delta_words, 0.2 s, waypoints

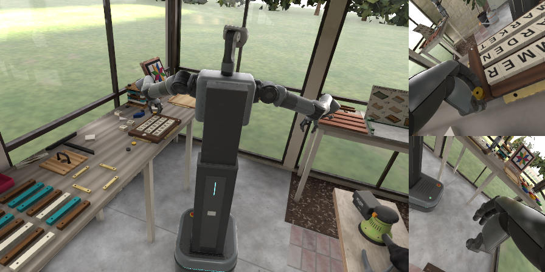R 777 807 1539, 2 100 -1, -94 2 34, 44, tips 17 17 124, 26 77 125, 6 77 124, -13 40 67. L -309 851 1749, -1 100 -1, -98 -1 19, 32, tips 17 -23 124, 26 -71 124, 6 -71 124, -13 -40 67. Base. Camera 1744, 4 51 86, 100 -8 0

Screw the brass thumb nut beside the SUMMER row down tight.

R left 1 up 1 near 1 tipaway 0 close 1t500500500i500500500m500500500r500500499 L near 2 tipaway 1 ccw 25 close 1t500500500i500500500m500500500r500500500 B500500500
